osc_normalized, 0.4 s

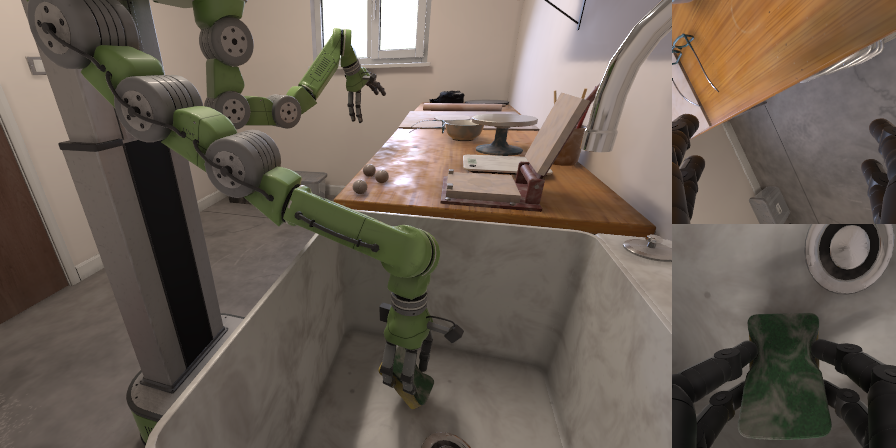R 641 -207 623, 5 -1 -100, -26 -97 0, 41, tips 18 -28 147, 18 29 147, -18 32 147, -18 -33 147. L 366 645 1007, 25 52 -82, -43 -70 -57, 126, tips 18 74 147, 18 -74 147, -18 -74 147, -18 74 147. Camera 671 -689 1144, -29 86 -42, 95 31 -3

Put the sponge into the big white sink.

[0.001, 0.003, -0.027, 0.000, 0.000, 0.000, 0.60, 0.000, 0.000, 0.000, 0.000, 0.000, 0.000, 0.000, 0.000, 0.000, 0.000, 0.000, 0.000, -0.001, -0.001, -0.031, 0.000, 0.000, 0.000, -1.00, 0.000, 0.000, 0.000, 0.000, 0.000, 0.000, 0.000, 0.000, 0.000, 0.000, 0.000, 0.000]
